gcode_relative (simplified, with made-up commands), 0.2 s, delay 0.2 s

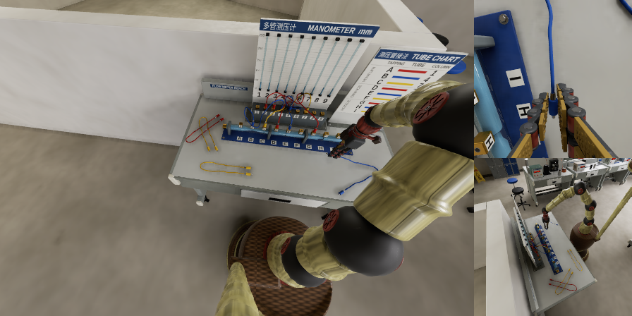R 511 -260 64, 5 4 -100, -98 20 -4, 12. Base. Camera 43 193 755, 49 5 -87, 10 -100 0

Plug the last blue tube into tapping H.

G91 G1 X8.0 Y4.2 Z46.1 A-13.5 B-0.7 C8.2 S0.0
